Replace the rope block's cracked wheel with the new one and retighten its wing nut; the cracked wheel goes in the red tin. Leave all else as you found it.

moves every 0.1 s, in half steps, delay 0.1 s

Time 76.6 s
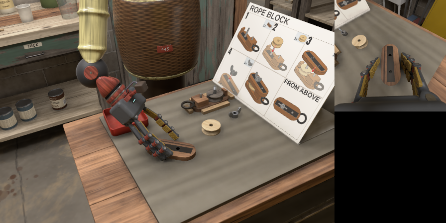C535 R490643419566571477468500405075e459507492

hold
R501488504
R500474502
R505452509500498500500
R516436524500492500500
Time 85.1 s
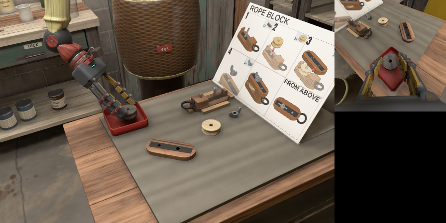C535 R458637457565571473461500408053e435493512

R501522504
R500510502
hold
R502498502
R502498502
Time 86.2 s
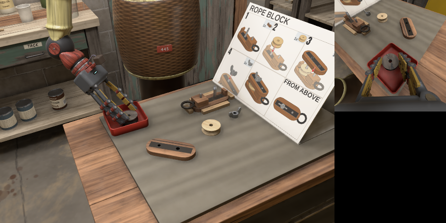C535 R458641457565571472461500408054e434496511

hold
hold
hold
R502488502
R502472502
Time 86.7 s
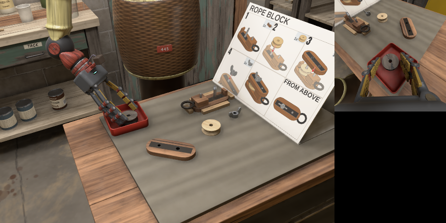C535 R458641457565571472461500408065e434496511

R504450501
R508432501
R531434493500496500500
R568450484500492498500
R599474475500490498500
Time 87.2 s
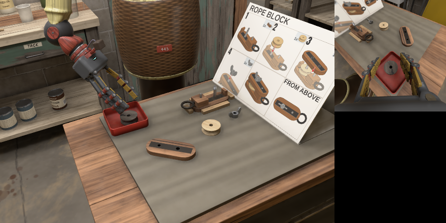C535 R464627456566571474463500407065e441485513

R613488471500490498500
R615496473500490498500
R614498475498488498500
R614498475498490498500
R613498473498490498500
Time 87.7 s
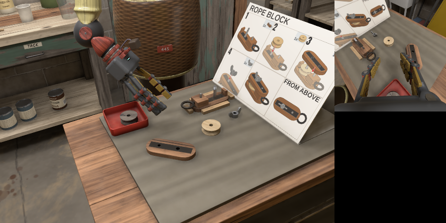C535 R492627448568570480472500404065e458484506

R615500473500490498500
R615500471500490498500
R600510477500490500500
R574526483498494500500
R543536491498496498500
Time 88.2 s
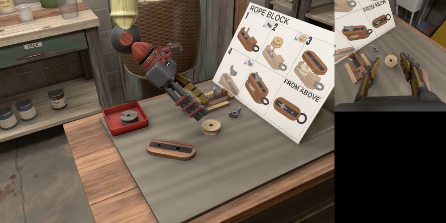C535 R518629441570570486480500402065e474488500

R518532497
R500518500
R496506503
hold
hold
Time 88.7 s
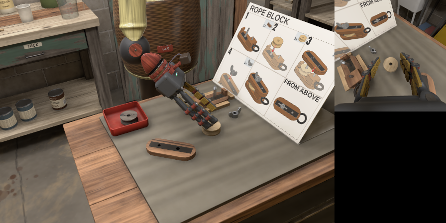C535 R521634440571569486481500402065e475493497

hold
hold
hold
R498498502
R496498503
hold
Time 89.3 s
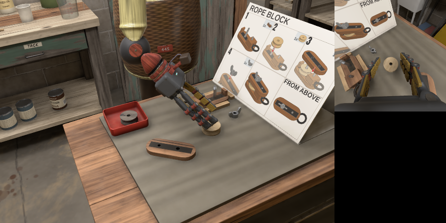C535 R520635440571570486481500402065e475493497

hold
hold
R500506500500500500505
R502516500
R502526502
R502528502
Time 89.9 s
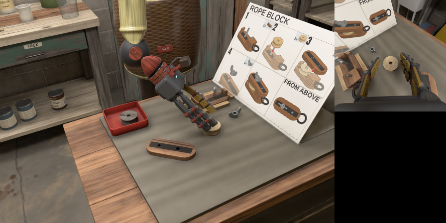C535 R521637440571570487481500402065e475495497

R500524502
R500514502
R498506502
hold
hold
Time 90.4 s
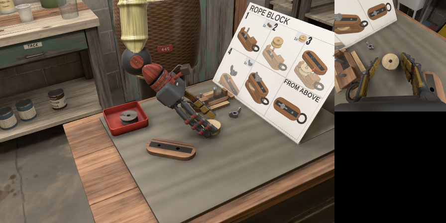C535 R521642440571569486481500402070e475500495

R500498500
hold
R500498502
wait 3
R500494502500502500460
R500494502500502500460
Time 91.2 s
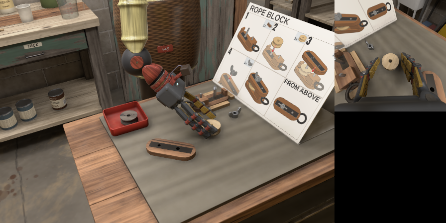C535 R521642440571570486481500402070e475500495

R501494504500500500460
R501496504
hold
R500496502500500500460
R500496502500500500460
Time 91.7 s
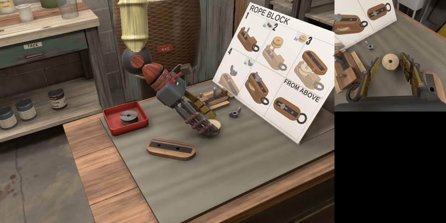C535 R521642440570570486480500402059e475500495

R500496502500500500460
R500498502500500500490
R498494502498500500490
R498482502498500500490
R501466504500500500500
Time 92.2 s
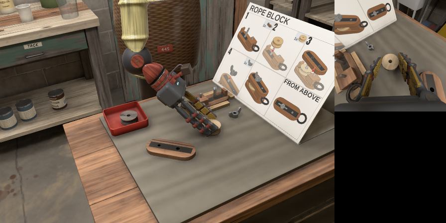C535 R521642440570570486480500402054e476499495

R503446518500494500500
R507432535500488500500
R511434561500478500500
R517446584502468500500
R519458598502462500500
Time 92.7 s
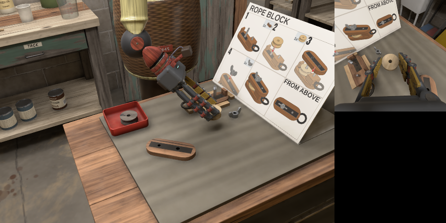C535 R522630446571570490487499401054e476488500

R519460600502460500500
R519460600502460500500
R518464596502462500500
R514488579502470500500
R508512555502478498500
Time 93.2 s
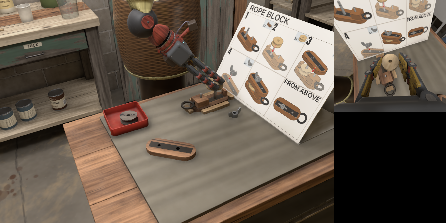C535 R527620471570570513519499402054e480477507

R504524530502488498500
R500520510
R499512504
hold
R499498504
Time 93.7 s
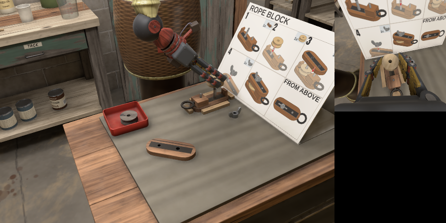C535 R529624478569570521529500404054e481481505

hold
hold
hold
R498500500
R496504501
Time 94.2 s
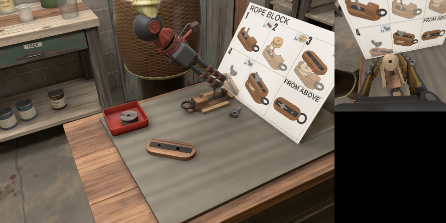C535 R529625478569570521529500404054e481481505

R496504501
R498504502
R498504502
R498504502
R498502502
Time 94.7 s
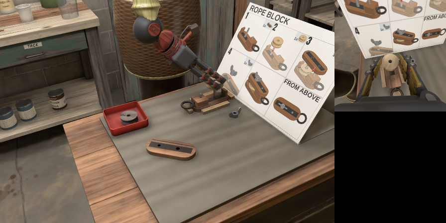C535 R528627478569570521529500404054e481482504

R498502502
R498502502
R498502502
hold
hold
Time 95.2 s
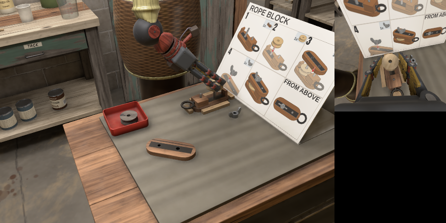C535 R528628478569570521529500404054e481483504

hold
R498502500
R498508500
R498508500
R500502500
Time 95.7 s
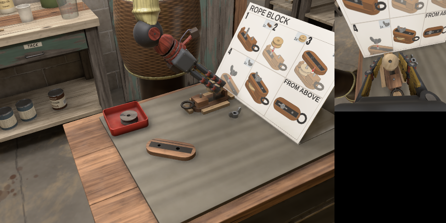C535 R528630478569570521529500404054e481485503

R500498502
R501498504
R499500506
R497500505
R496500503
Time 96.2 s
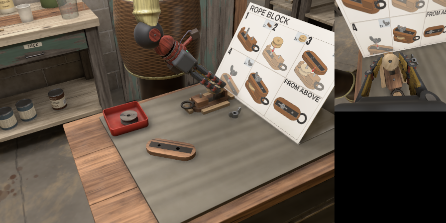C535 R528630478569570520529500404054e481485503

R496502501
R498512500
R500522500
R500530502
R498530502
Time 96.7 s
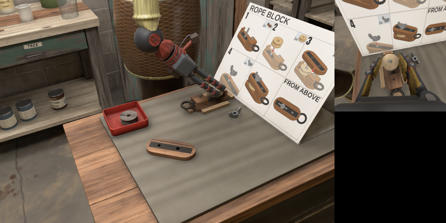C535 R528635478569570521529500404054e481489501

R498520502
R499510504
R499504504
hold
hold
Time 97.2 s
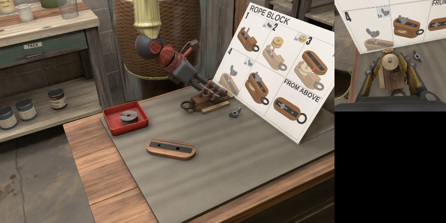C535 R528638478569570521529500404054e481492499

hold
R498498500500500500522
hold
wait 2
R500496502
hold
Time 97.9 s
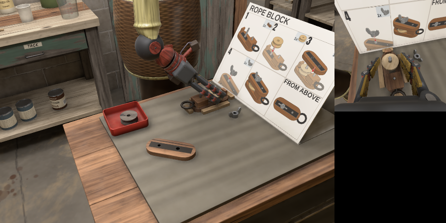C535 R528639478569570521529500404071e481493499

hold
hold
R498488502
R498474502
R498456498
R495440497500502500500
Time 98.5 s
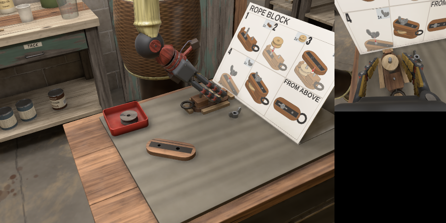C535 R528636478569570520529500404077e481489501

R482440476500508500500
R464456447500516500500
R448478421500522500500
R440494410500526500500
R438502410500528500500
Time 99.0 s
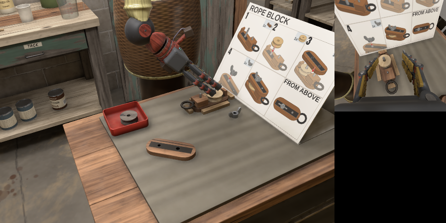C535 R522626468570570513519500402077e477483503

R440504412500528500500
R440504412500528502500
R442504412498528502500
R442502412498530502500
R442504412498530502500
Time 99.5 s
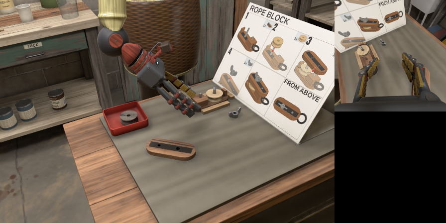C535 R507627445571570497495501400077e467488499

R442504412498528502500
R442506412498528502500
R451516427498524502500
R468532450498518502500
R484538476498510500500
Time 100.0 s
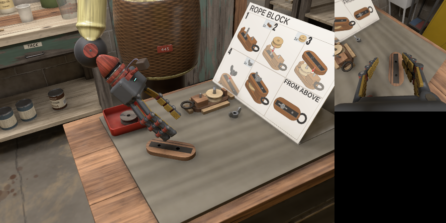C535 R491631421567571480471501404077e459497494

R497528492
R500514502
R503504504
R503500504
hold
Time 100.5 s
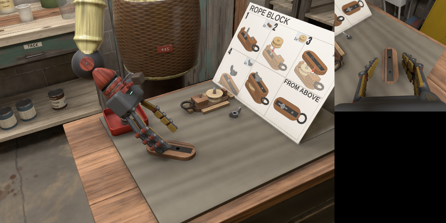C535 R489636419567571478468500405077e458501493

hold
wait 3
R503496504
R505496503
hold
R503496504
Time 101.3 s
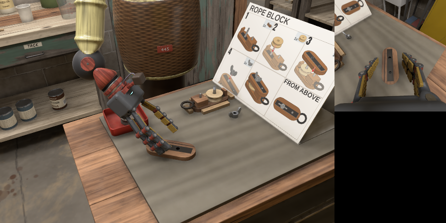C535 R490637419567571478468500405077e459501493

hold
hold
R501508504
R501520506
R503526508
R503522504
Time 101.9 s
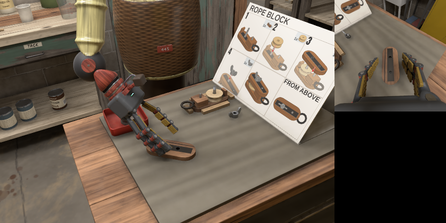C535 R490640420567571478468500405077e458504492

R502512502
hold
hold
hold
hold
hold
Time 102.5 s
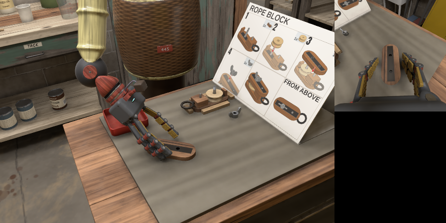C535 R490642420567571478468500405077e458506492

R503498504500500500460
R501498504500500500460
R501498504500500500460
R500496502
R502496502500500502460
R502496502500500502460
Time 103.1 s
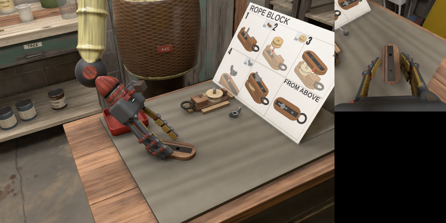C535 R490642420567571478468500405060e458506492

R503496504500500500490
R503496504500500500490
R502488502500500500490
R502474502
R505452509500498500500
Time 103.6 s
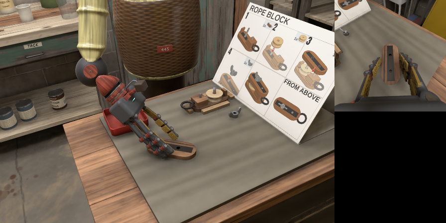C535 R490641420566572478468500405059e459504492

R514432524500492500500
R529430548500480500500
R545446574500470500500
R554464591500462500500
R559472596502460500500
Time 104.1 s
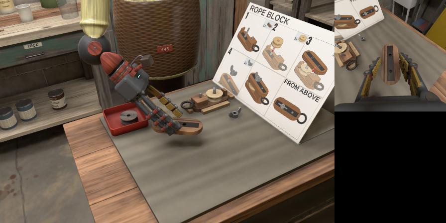C535 R497628431568572487482499402059e461493496

R559472594502458500500
R557472597502458498500
R557472599502458498500
R557472599502460500500
R557474597500460500500
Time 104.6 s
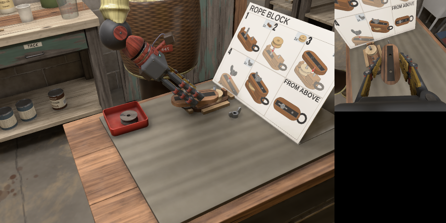C535 R511622454569572511517500401059e470484500

R557474597500460500500
R549490586502464500500
R536516563502472500500
R520534539502482498500
R507532517
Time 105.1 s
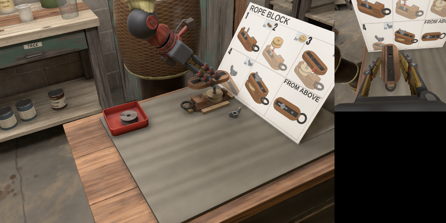C535 R523621474562572531544500410059e480479503

R499516504
R496504503
R499498504
hold
R500498502
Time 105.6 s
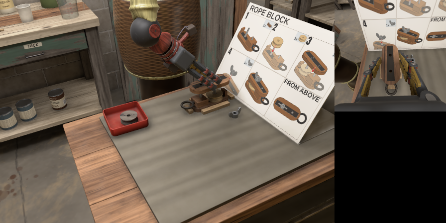C535 R523625475563571532545500411059e481483501

hold
hold
hold
hold
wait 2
R496498501
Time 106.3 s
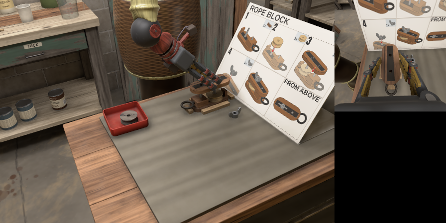C535 R524625475562571532545500411059e481483501

hold
hold
hold
R496498503
R494500503
R494504501
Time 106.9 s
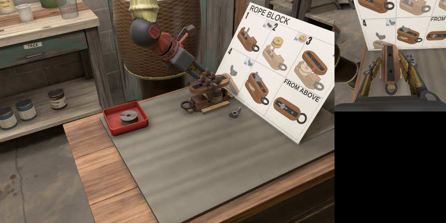C535 R523625475562571532545500411059e481483501

R496504501
R498504502
R500502502
R501502504
R498502502
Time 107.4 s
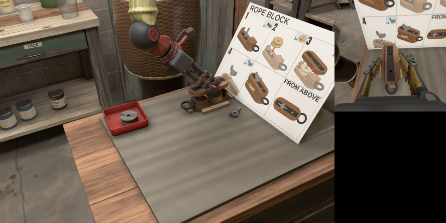C535 R523627475562571532545500411059e480485500

R499504504
R499506504
R501504504500500502500
R501502504
hold
